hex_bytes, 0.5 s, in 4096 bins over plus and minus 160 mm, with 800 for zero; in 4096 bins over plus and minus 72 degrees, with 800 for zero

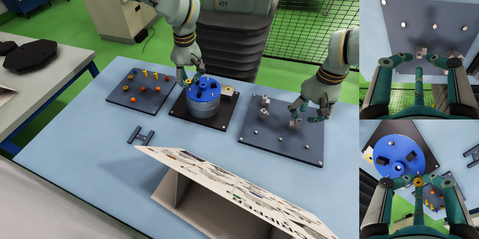R -16 446 508, 0 100 1, -100 0 5, 19, tips 0 -19 146, 14 8 146, -15 8 145. L 347 506 377, 0 100 0, -99 0 -15, 31, tips 0 24 146, 21 -12 146, -20 -12 146. Base. Camera 590, -8 79 60, 99 10 0

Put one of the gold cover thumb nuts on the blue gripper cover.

80C7F28207FD8057D9F73800800800800800800800800800800800800800800800C70800800800800800800800800800800800800
